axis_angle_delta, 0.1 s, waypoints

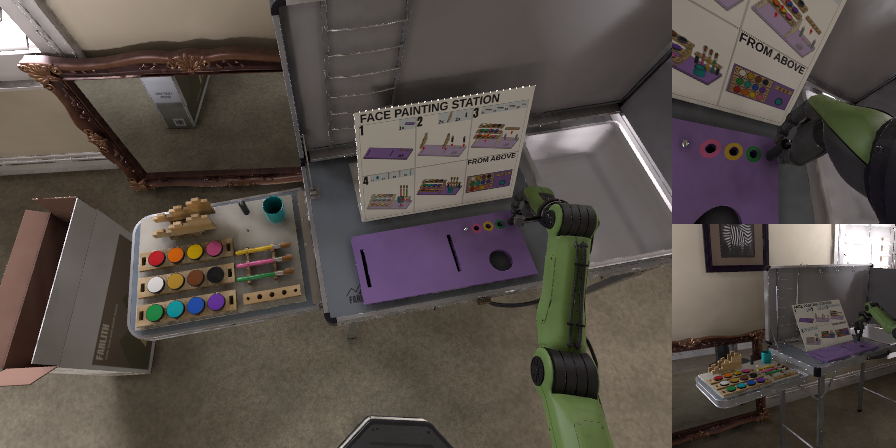R 763 -229 852, 1 0 -100, 99 -16 1, 0, tips 6 36 125, 25 57 125, 6 45 70, -10 42 62. Base. Camera 349 195 1691, 41 4 -91, 4 -100 -2

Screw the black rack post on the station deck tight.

position: 0.0 0.0 0.0; rotation: 0.28 -0.93 -0.23 0.4; thumb: 1.1 1.2 -0.4; index: -0.5 -1.0 -0.5; middle: 0.0 0.0 -0.1; ring: 0.0 0.0 0.0
base: 0.0 0.0 0.0
